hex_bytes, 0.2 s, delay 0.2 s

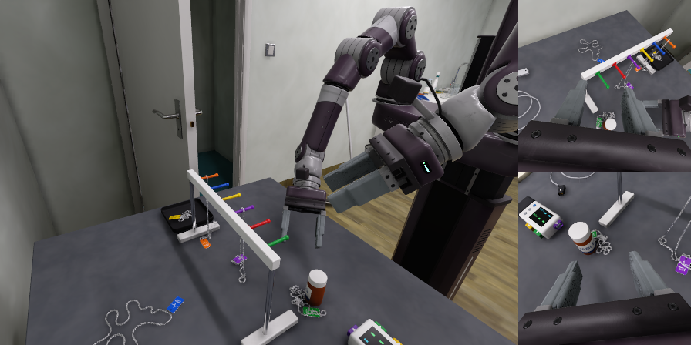R 122 407 479, -12 65 -75, -99 1 17, 69. L 126 188 335, -76 65 10, 12 0 99, 50. Base. Camera 1292, 3 44 90, 100 -6 0

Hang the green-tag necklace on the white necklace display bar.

7FE80680480080080044480080080080080080077C800800800
